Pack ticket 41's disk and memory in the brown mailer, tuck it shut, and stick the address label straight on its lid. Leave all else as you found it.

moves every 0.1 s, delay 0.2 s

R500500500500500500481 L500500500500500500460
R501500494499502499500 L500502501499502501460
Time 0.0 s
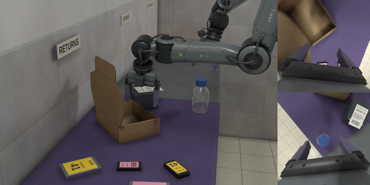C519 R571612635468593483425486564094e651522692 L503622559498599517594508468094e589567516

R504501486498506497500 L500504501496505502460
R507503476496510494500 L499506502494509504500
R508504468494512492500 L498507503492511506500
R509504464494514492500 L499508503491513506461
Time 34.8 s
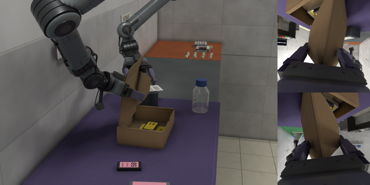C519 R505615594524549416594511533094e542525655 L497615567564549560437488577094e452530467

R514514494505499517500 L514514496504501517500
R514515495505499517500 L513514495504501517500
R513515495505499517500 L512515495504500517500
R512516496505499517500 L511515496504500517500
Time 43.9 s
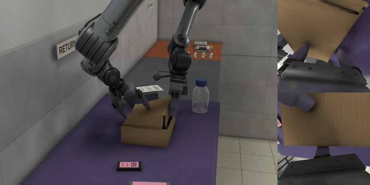C519 R534643576486596475519527594000e563536657 L499642583545582535411541520094e472553492

R510484506499501501526 L505511498503500516500
R511476518496504503500 L505508498503500515500
R510470529492506504500 L504506498503500513500
R506467537490509505500 L502505499502500510500
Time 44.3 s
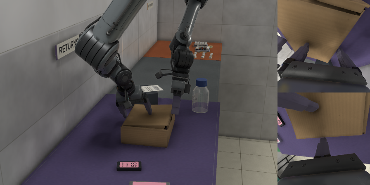C519 R536640577486596475520528594000e566534659 L500644582527588539404520522094e473555486

R501465541488511507500 L501503499501500507500
R500465543487511507500 L500498499
R499466544487510507500 L499490499501499503460
R499468544487511507500 L497478496501499503460
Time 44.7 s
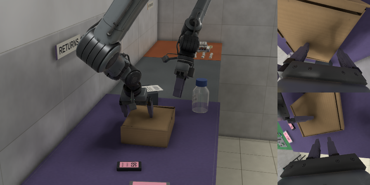C519 R539626592474590464529542586026e588516669 L501644582515590541403506523094e474555483

R499470545487511507500 L496472491500500503460
R499478545487511507500 L496471485499500503500e488490484
R499488546487512507500 L497472481499500503500e489489482
R499499547487512507500 L498478483500500503460e492492484
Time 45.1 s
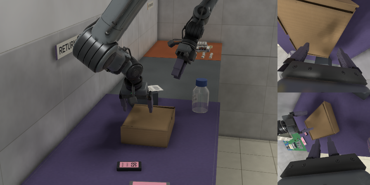C519 R539611612459578454536561571026e609499669 L500636580511590542403502522094e472554479

R499509547487511507500 L500485488500500502460e496495489
R499518547487511506500 L500492494499500501460
R499525547487511506500 L499498499500500500460
R499528547488512507500 L500500501500500500466
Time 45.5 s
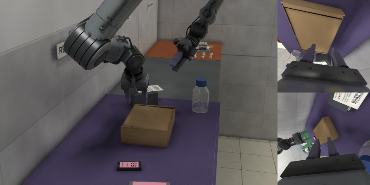C519 R538610632442563448539577551026e613496668 L499627573507591541402498522049e468550472

R498528545488511507500
R499524539489509506500 L500500500
R498521533491508506500
R499519529492508505500
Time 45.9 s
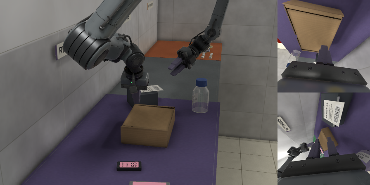C519 R538621653428547448538588528026e604512668 L499626573507591541402498522000e468550472

R499516523493507503500
R501512517495506502500e495539472
R501507510e496522483
Re498508493
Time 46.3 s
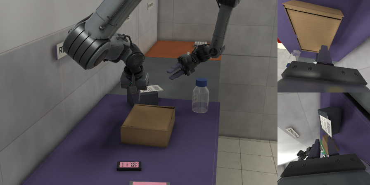C519 R538629666421535450533593513026e601536656 L499626573507591541402498522000e468550472

hold
R499501500500501500500
hold
R500500500
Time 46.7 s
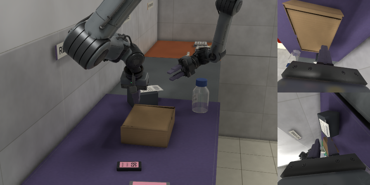C519 R538631669419534452533594510026e600542651 L499626573507591541402498522000e468550472

R499501500
R495508498
R491515495 L500500500
R487522491
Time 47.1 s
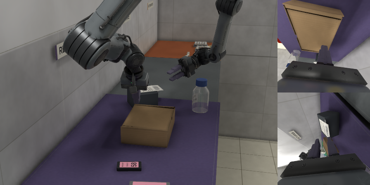C519 R538631669418534453533594510026e600542651 L499626573507591541402498522000e468550472

R484523491
R482516490
R483508491
R485502492
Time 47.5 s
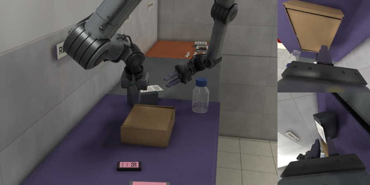C519 R533639665418533453533594510026e592551644 L499626573507591541402498522000e468550472

R485499491
R487499492
R490499494
R495499497
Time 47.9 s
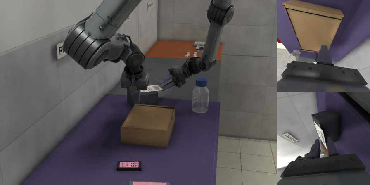C519 R525641661418534453533594510026e589551644 L499626573507591541402498522000e468550472

hold
hold
R500500500500500500474
hold
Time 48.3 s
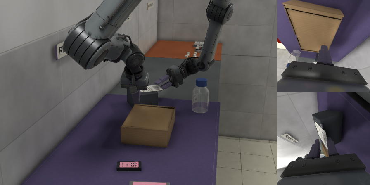C519 R523641660418534453533594510026e589550645 L499626573507591541402498522000e468550472

hold
hold
hold
hold
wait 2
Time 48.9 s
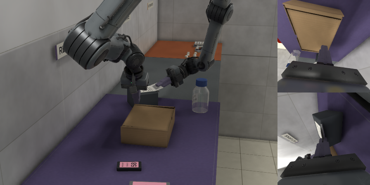C519 R522640660418533453532594510001e589550645 L499626573507591541402498522000e468550472

R500492500
R499480500
R499467501
R500461499500500500500
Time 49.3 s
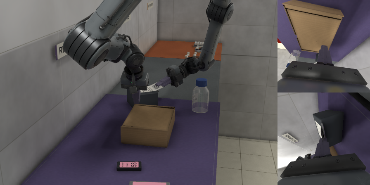C519 R522639660418533453533594510000e590548647 L499626573507591541402498522000e468550472

R498461489500501501500
R493465477500504501500
R487476464499506502500
R483487456499507503500
